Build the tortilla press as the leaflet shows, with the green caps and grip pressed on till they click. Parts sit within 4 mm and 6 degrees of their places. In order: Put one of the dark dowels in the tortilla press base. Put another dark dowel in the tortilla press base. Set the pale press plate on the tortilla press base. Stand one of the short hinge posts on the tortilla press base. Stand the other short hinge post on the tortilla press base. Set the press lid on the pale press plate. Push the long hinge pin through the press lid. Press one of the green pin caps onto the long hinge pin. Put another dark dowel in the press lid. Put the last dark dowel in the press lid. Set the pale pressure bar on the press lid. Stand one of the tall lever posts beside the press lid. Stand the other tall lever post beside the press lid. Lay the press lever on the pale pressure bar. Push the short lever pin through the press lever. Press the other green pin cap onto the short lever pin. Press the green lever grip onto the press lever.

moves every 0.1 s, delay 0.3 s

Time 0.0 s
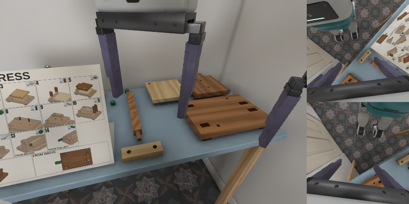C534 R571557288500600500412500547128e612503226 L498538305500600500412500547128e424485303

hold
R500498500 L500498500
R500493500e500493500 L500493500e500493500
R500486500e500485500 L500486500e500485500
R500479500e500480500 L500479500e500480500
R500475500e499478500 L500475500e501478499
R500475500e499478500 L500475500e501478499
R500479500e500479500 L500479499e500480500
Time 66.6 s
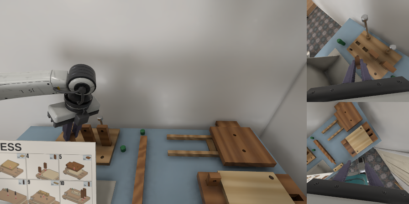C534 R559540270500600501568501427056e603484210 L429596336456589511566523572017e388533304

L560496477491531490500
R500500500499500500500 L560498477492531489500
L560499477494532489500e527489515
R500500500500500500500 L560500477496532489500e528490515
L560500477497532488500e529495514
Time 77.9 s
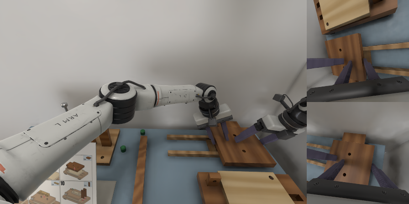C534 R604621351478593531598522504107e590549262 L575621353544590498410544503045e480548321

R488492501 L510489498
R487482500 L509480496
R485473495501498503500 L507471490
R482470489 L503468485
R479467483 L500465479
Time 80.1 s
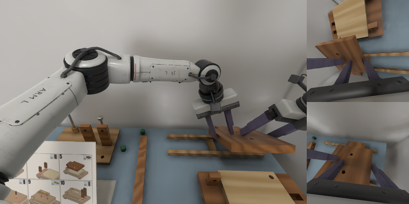C534 R595597339478593531598522503108e611529243 L566598341543590498410543503046e464530326

B491500500
B490500500
B490500500
B490500500
B490500500
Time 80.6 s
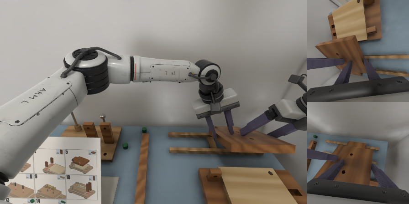C534 R595597339478593531598522503108e611529243 L566598341543590498410543503046e465530326

B490500500
B491500500
B492500500
B493500500
B494500501
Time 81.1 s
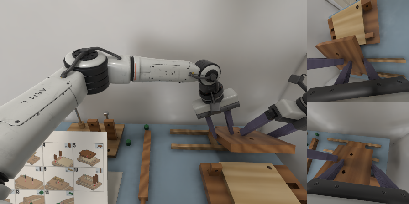C534 R595597339478593531598522503108e611529243 L566598341543590498410543503046e465530326

B495500501
B497500500
hold
B499500500
B497500500
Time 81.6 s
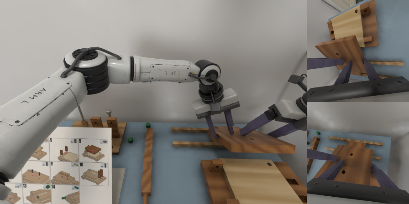C534 R595597339478593531598522503108e611529243 L567598341543590498410543503046e465530326

B494500500
B492500500
B491500500
B491500500
B493500500
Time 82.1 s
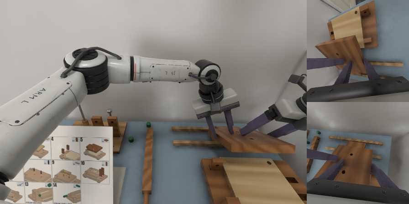C534 R595597339478593531598522503108e611529243 L566598341543590498410543503046e465530326

B495500500
hold
hold
hold
hold
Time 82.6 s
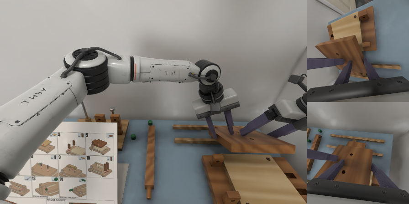C534 R595597339478593531598522503108e611529243 L567598341543590498410543503046e465530326

hold
R495497488498496503500 L515494484498499495500
R502499475496494502500 L522495469496497495500
R506502464497492502500 L526498456497494496500
R507507458499490503500 L527502448499491496500
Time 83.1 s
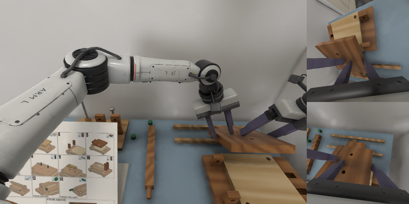C534 R595597338478593531598522503108e611529243 L567598340543590498410543503046e465530326

R506510455501488504500 L526505444500490496500
R503512458502487504500 L523507447502489496500
R498515469502487503500 L519511459503490496500
R499518481502490502500 L510515474502492497500
R501514491502494502500 L503513488501495499500
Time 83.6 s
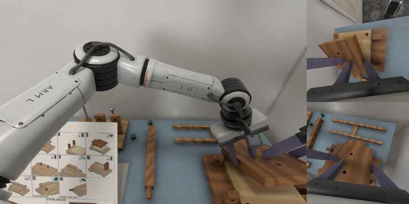C534 R604601318475594525596522516108e621530228 L575602316543590502410543488046e472526323

R501507496 L501506495
L501502498500499500500
L500502500
hold
hold
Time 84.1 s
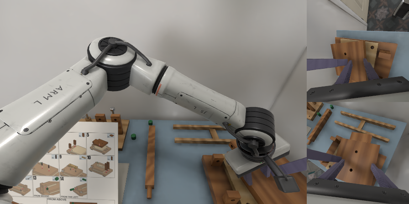C534 R604606311469592526593523530105e625535219 L580607306545589510413546481044e482523318

R500501498 L501492499
R500495499499500501500 L501486499
R500490500500500500500 L501489499
R499487502
R500491501 L500499500
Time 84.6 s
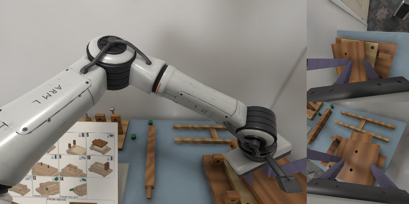C534 R603606310469592525593523530106e625534219 L580605305545589510413546480044e481522318

R500496501
L500500500
R500499500
hold
hold
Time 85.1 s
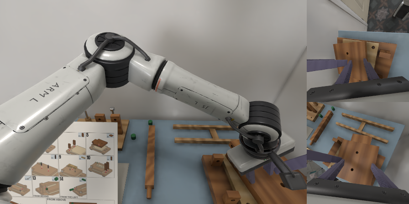C534 R603602311470592525593523530106e625533219 L580603305545589510413546480044e481521318

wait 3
R503499496499496497500 L497491504495495502500
R507499490497491494500 L493483510490490505500
R513500485495485490500 L488484521486484508500
R520503481494480487460e496489508 L485490530484480511472
R525507478494476485460e497490505 L483498538484477512500
R527509476494474485460 L483506540485476512500
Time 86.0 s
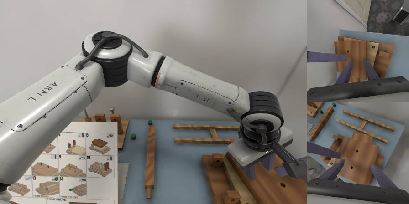C534 R605601309472594522592519535106e625532219 L579600307541591507414541471044e480520318

R525511478495476487500 L484515537488477511500
R522512482496479490463 L487521531491479510500
R516512489497484493500 L492522521495484507500
R509511495499490495500 L497518510498491504500
R504507498500495497500 L499511504500496502500
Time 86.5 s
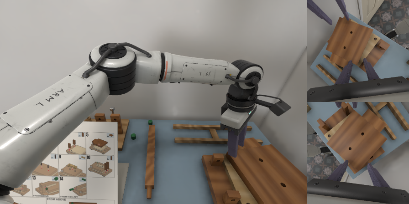C534 R617605297492600504571503570066e624528220 L570600326521597492430509430044e482527318

R502503499500498499500 L500506501501498501500
hold
hold
L500499501500500500500
hold
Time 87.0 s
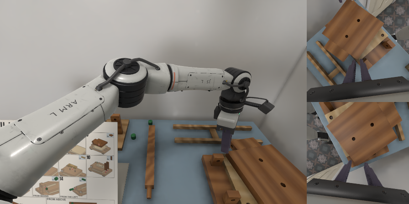C534 R622609294500600501557499582050e624529219 L568608332515598490442500418016e487532317

R500500500 L500500500
hold
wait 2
R500505500 L501505500
R500509500 L501509500
R500511499 L501511500
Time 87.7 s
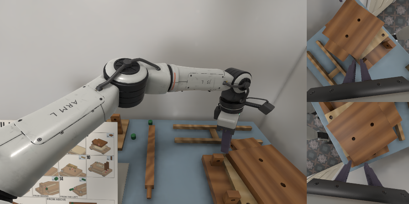C534 R622609294500600501557500582050e624529219 L568608332514598490442500418016e487532317

R499511499499500500500 L501511499
R499510499 L500510499
R500509500 L500508500
R500506500 L500506500
hold
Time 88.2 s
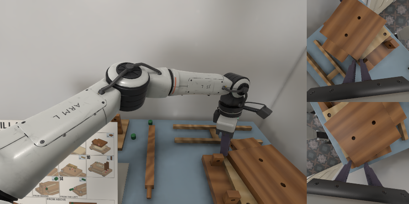C534 R622614294500600500557500582050e624531220 L568612332514598490442500418016e487535316

R498500501 L502501499
R497500502 L503500498
R496500503 L504500497
R495500504501500500500 L505499496499500499500
R493499504501500501500 L507499494498501498497
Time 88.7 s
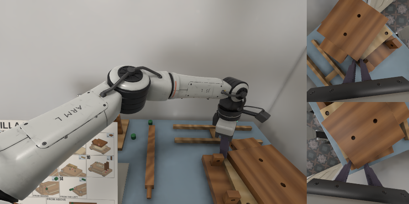C534 R622616294500600500557500582050e624532220 L568615332514598490442500418016e488536316

R492499505501499502500 L508499493498501498509
R492499506 L509499492
hold
hold
hold
